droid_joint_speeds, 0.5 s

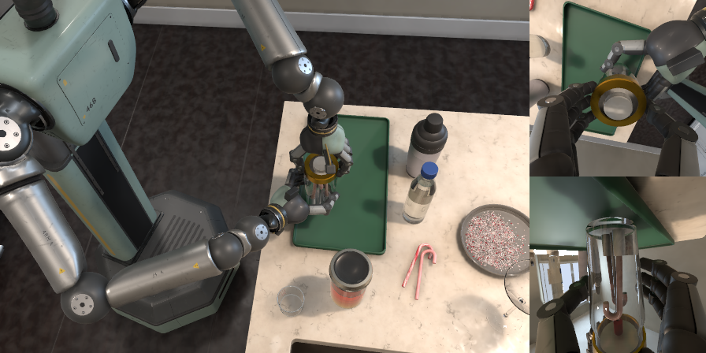R joints 45 33 -58 92 -33 3 -40, 616 62 80, 32 88 -34, -94 34 0, 66, tips 0 -46 145, 23 38 147, 0 37 147, -23 37 147. L joints 129 -2 -148 80 -37 47 -158, 620 65 170, 0 1 -100, -89 -45 -1, 70, tips 0 45 145, 23 -37 146, 0 -43 146, -23 -34 147. Torso joints 792. Camera 823 -532 1160, -27 45 -85, 91 40 -7

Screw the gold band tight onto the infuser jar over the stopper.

[0.00, 0.00, 0.00, 0.00, 0.00, 0.00, 0.00, 0.59, 0.000, 0.000, 0.000, 0.000, 0.000, 0.000, 0.000, 0.000, 0.000, 0.000, 0.000, 0.000, 0.00, 0.00, 0.00, 0.00, -0.01, 0.00, -0.01, 0.40, 0.000, 0.077, 0.016, 0.000, -0.049, 0.008, 0.000, -0.059, 0.008, 0.000, -0.034, 0.004, 0.000]
